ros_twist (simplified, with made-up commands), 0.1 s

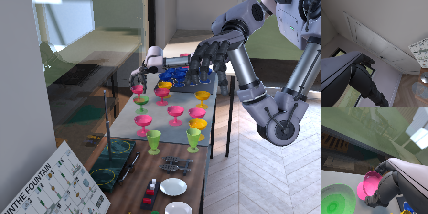R 637 -438 82, 0 0 -100, 77 -64 0, 64, tips 15 9 124, 24 88 125, 5 89 125, -11 40 61, -27 37 55. L 387 465 476, 10 57 -81, -68 -56 -48, 96, tips 15 12 123, 26 -105 124, 5 -106 125, -16 -106 122, -40 -102 103. Base. Camera 470 1165 762, 3 -90 -44, -100 -3 -1

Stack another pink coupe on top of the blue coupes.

right_twist: {linear: {x: -0.002, y: -0.003, z: 0.143}, angular: {x: 0.00, y: 0.00, z: 0.00}}
right_gripper: {position: 0.049}
right_thumb: {thumb_x: 0.000, thumb_y: 0.000, thumb_z: 0.000}
right_index: {index_x: 0.000, index_y: 0.000, index_z: 0.000}
right_middle: {middle_x: 0.000, middle_y: 0.000, middle_z: 0.000}
right_ring: {ring_x: 0.000, ring_y: 0.000, ring_z: 0.000}
right_little: {little_x: 0.000, little_y: 0.010, little_z: -0.017}
left_twist: {linear: {x: 0.000, y: 0.000, z: 0.000}, angular: {x: 0.00, y: 0.00, z: 0.00}}
left_gripper: {position: 0.096}
left_thumb: {thumb_x: 0.000, thumb_y: 0.000, thumb_z: 0.000}
left_index: {index_x: 0.000, index_y: 0.000, index_z: 0.000}
left_middle: {middle_x: 0.000, middle_y: 0.000, middle_z: 0.000}
left_ring: {ring_x: 0.000, ring_y: 0.000, ring_z: 0.000}
left_little: {little_x: 0.000, little_y: 0.000, little_z: 0.000}
cmd_vel: {linear: {x: 0.000, y: 0.000}, angular: {z: 0.00}}
